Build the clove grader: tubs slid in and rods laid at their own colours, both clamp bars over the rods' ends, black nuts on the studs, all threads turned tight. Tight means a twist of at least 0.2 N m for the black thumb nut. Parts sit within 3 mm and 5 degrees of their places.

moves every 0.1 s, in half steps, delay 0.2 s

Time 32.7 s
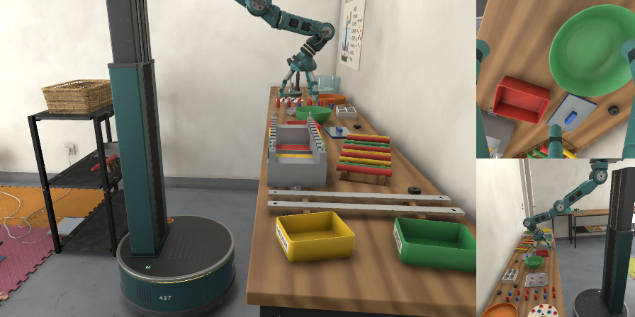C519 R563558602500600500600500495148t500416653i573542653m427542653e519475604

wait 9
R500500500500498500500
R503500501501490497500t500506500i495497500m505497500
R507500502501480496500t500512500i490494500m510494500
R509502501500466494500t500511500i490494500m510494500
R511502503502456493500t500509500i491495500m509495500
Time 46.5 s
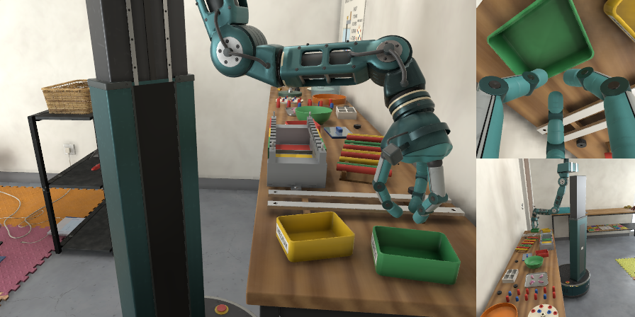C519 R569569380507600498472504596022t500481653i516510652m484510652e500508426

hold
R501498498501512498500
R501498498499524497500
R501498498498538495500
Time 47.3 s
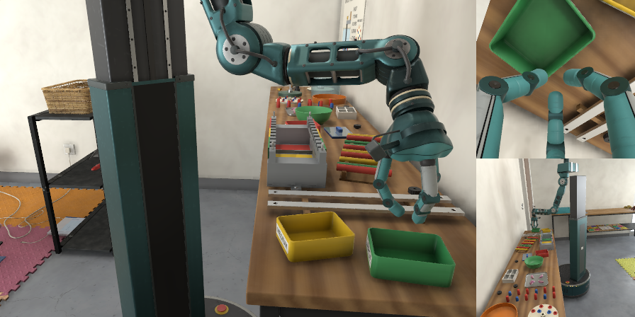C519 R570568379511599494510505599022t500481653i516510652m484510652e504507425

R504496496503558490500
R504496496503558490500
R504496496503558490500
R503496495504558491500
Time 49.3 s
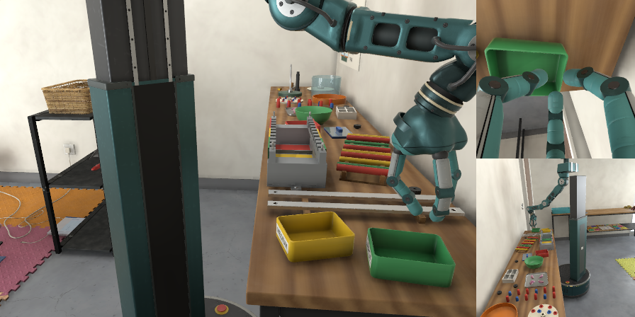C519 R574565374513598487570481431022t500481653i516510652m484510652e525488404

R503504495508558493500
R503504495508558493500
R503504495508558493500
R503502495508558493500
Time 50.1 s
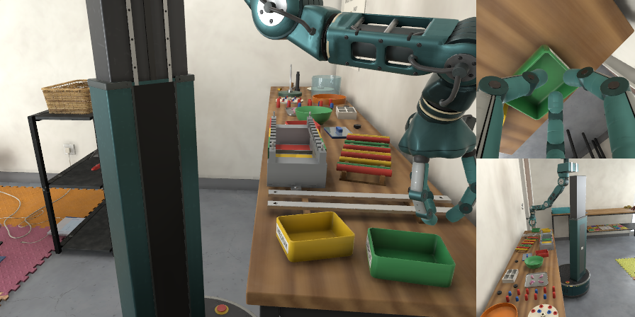C519 R575566372512598487489488401022t500481653i516510652m484510652e517493402

R504504496507556495500
R504504496507558495500
R503504495507558495500
R503502495508558497500
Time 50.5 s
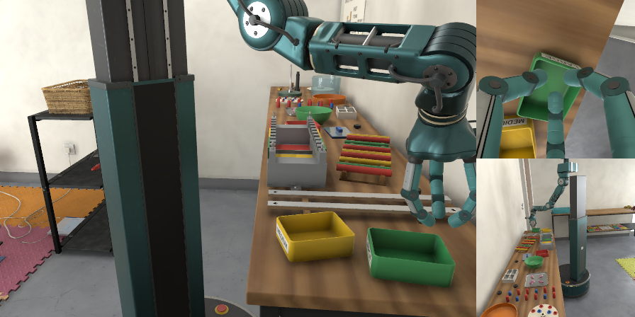C519 R576567371510599488448495415022t500481653i516510652m484510652e512497405

R505502494509558500500
R505504494508558502500
R504504493508558502500
R503502495507556504500
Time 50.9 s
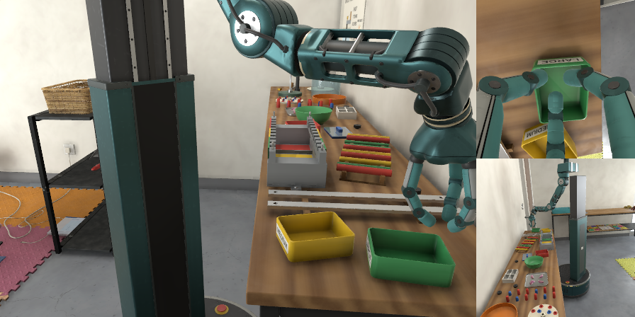C519 R577568369505599491417499444022t500481653i516510652m484510652e510499407

R504502496509556504500
R504504496509558504500
R504504496506558505500
R504502496505556507500
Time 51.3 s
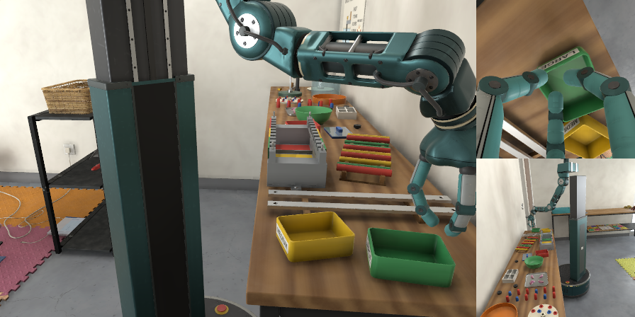C519 R577568368499600496401498484022t500481653i516510652m484510652e510500408

R504502496505554507500
R504502497504544506500
R501502498503530504500
R501500498501516503500
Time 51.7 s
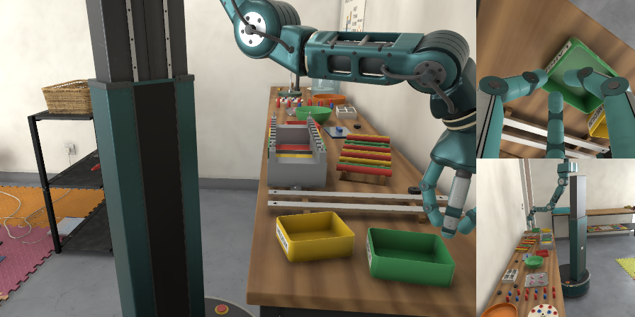C519 R578569368493600501402493519022t500481653i516510652m484510652e512499409

hold
R500500500500500500500
hold
R498502499
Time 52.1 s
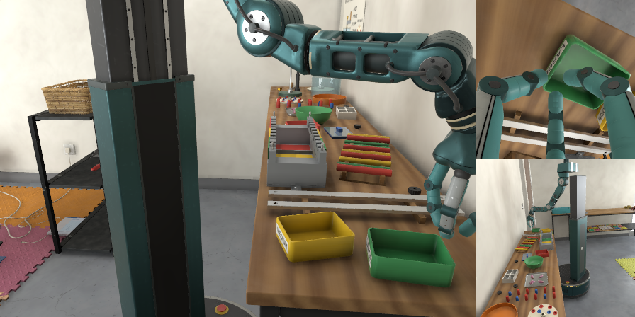C519 R578569367493600502403493524022t500481653i516510652m484510652e513499409

R493512496
R487526494
R489542495
R495550497
R500546500
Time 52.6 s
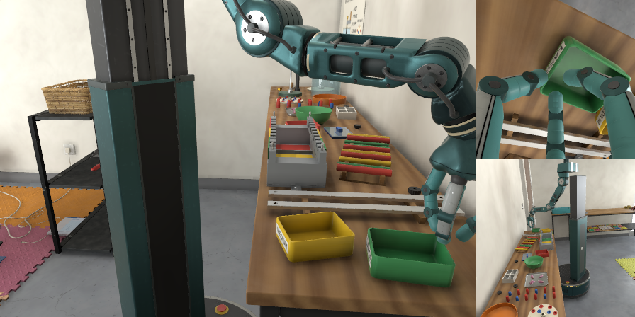C519 R577573367493600502403493523022t500481653i516510652m484510652e513498408

R500534500
R500518500
hold
hold
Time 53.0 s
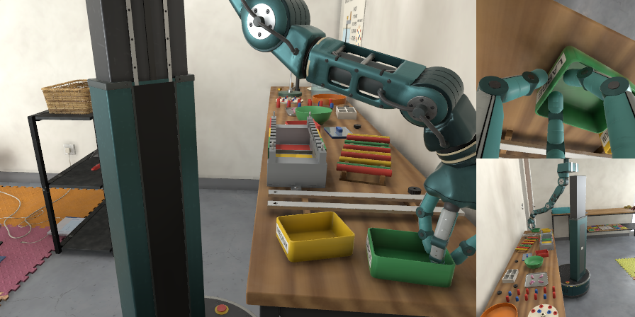C519 R576582367493600502403493523021t500481653i516509652m484509652e515496406

Rt500503500i498499500m502499500
Rt500505500i496498500m504498500
Rt500506500
Rt500506500i496498500m504497500
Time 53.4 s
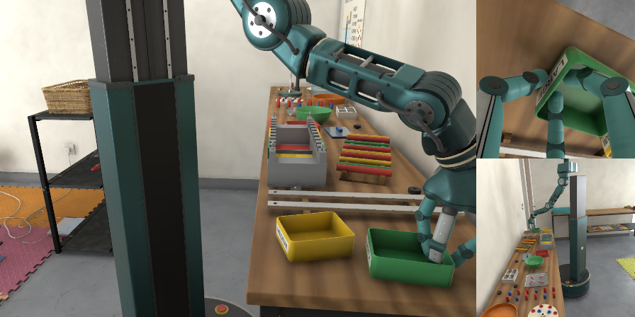C519 R576582366493600502403493523019t500482653i515509652m484509652e515496406

Rt500506500i496498500m504497500
Rt500506500i496498500m504497500
Rt500501500i495497500m505497500
Rt500500499i495497499m500500499
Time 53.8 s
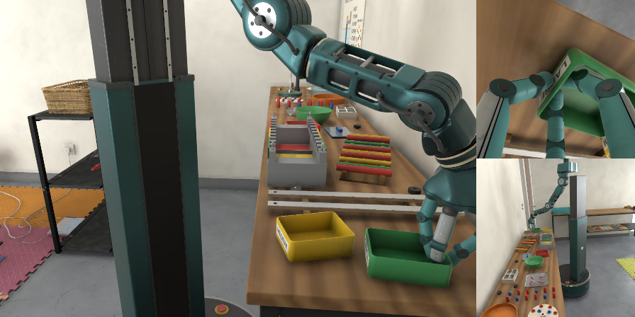C519 R576582366493600502403493523008t500489653i511507653m489506653e515496406

Ri494496499m500500499
Rt500505498i496498498m504498498
Rt500510496i491495494m511494495
Rt500515493i485492490m516491491
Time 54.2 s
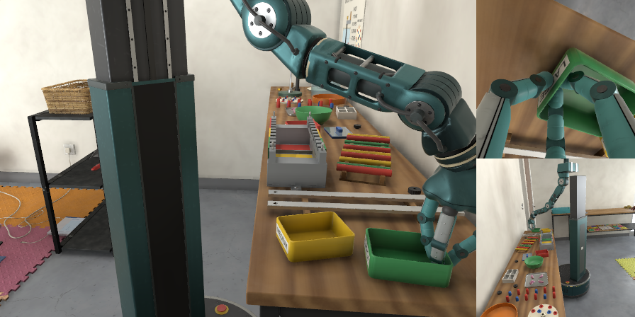C519 R576582366493600502403493523005t500488653i508505653m490506652e515496406

R500496500t500516492i483490489m516491490
R503480499i485491490
R499460502
R489436508
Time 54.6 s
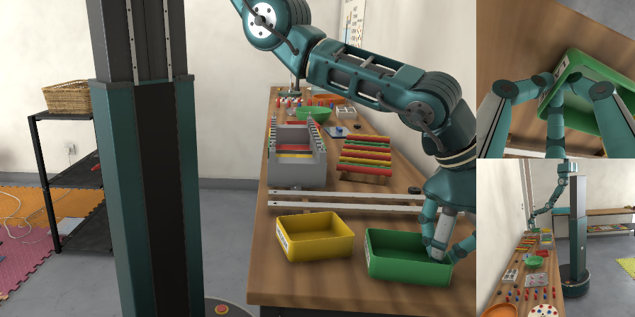C519 R576580366493600502403493523000t500489653i506504652m493504652e514497407

R475422519
R452420534
R434426547
R427432551
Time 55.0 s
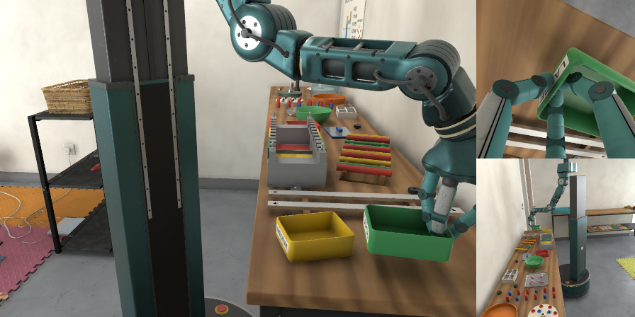C519 R573567369494600501403493523000t500489653i506504652m493504652e505504414

R430436550
R444450539
R461464529i486491490
R479482514i486490490
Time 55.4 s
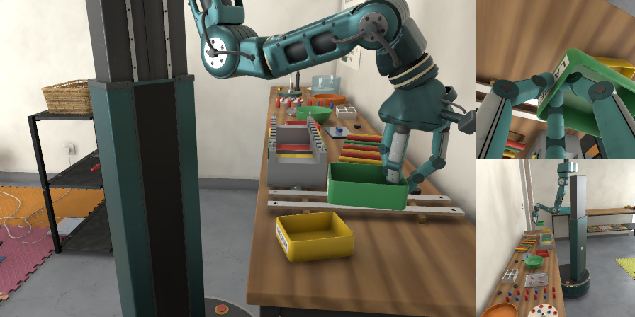C519 R556552380494600501403494524000t500489653i506504652m493504652e493510423

Ri487490490
R500500500i487490490
Rt500516491i487490490
Ri487490491
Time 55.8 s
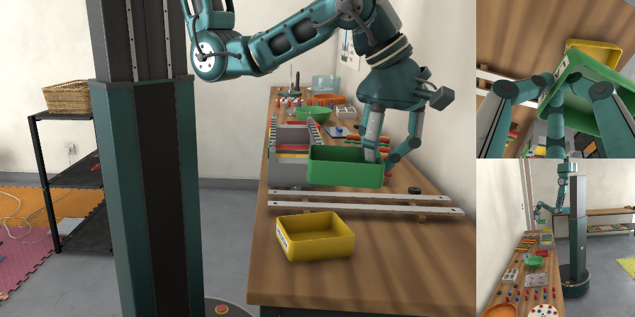C519 R554549382493600502403493524000t500489653i506504652m493504652e491511424

Ri487490491 B500500502
Ri487490491 B500500508
Ri487490491 B500500514
Ri487490491 B499500521
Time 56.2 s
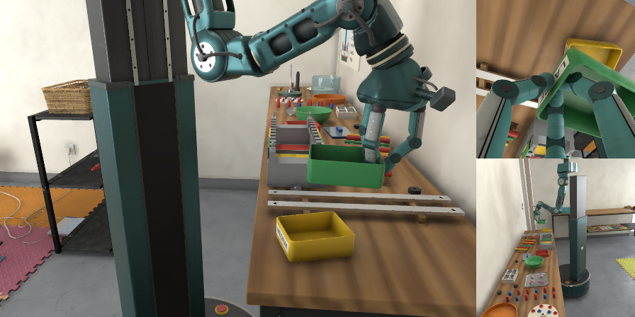C519 R554549383493600502403493523000t500490653i506504652m493504652e491511424

R502500501i487490491 B499500527
R501500503i487490491 B500500533
Ri488489491 B500500538
Rt501516491i488489491 B500500542
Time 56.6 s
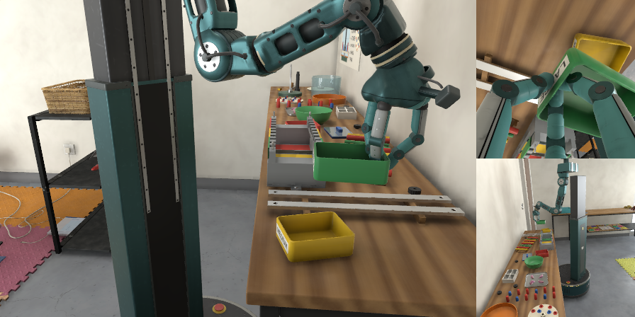C519 R558549389493600501402493517000t500490653i506504652m493504652e494511427

Rt501516491i488489491 B499500548
Rt501516491i488489491 B499500553
Rt501516491i488489491 B499500558
R500498503t501516491i488489491 B500500563
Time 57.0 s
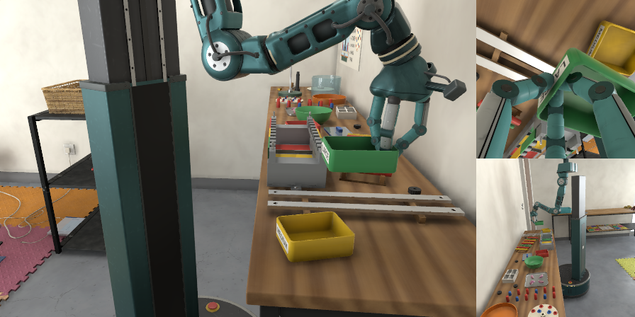C519 R566549402493600500400493503000t500490653i506504652m493504652e497511431

Rt501516491i488489491 B500500566
Rt501516491i488489491 B499500569
Rt501516491i488489491 B499500573
Rt501516491i488489491 B499500577
